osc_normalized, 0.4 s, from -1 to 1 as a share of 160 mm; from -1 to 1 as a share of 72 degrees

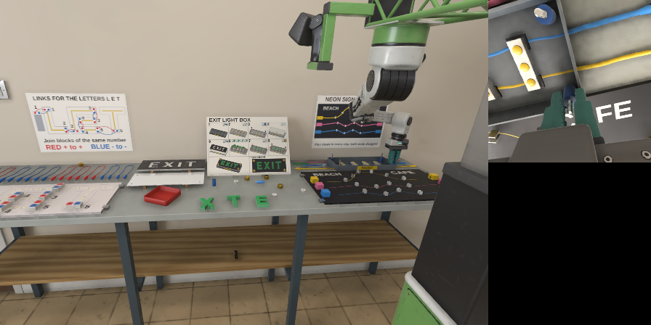R 776 -412 49, 0 0 -100, -7 -100 0, 16. Base. Camera -460 532 537, 93 -11 -36, -11 -99 2

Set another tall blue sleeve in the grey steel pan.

[0.000, 0.000, 0.000, 0.000, 0.000, 0.000, 0.41, 0.000, 0.000, 0.000]
